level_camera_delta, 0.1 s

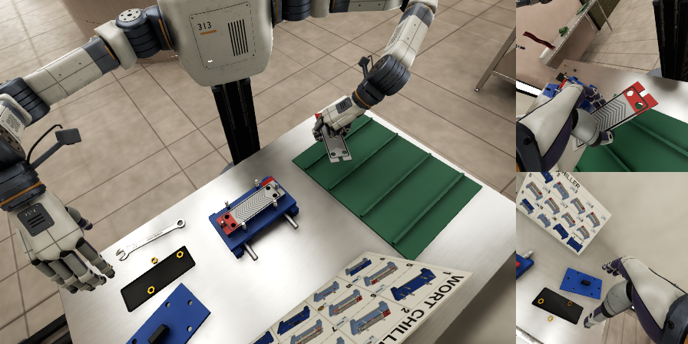R -344 452 169, 0 100 0, 60 0 -80, 96, tips 15 -12 123, 21 106 124, 4 106 125, -13 107 122, -28 104 102. L 156 616 552, 0 100 0, 100 0 10, 54, tips 15 -12 124, 24 -81 125, 6 -81 125, -10 -42 56, -22 -42 51. Base. Camera 745, -9 82 57, 99 10 0

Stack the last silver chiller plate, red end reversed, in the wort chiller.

R500500500500500500500 L449501459500524500485t500491499i500504500m500505499r500500500l501501500 B500500500
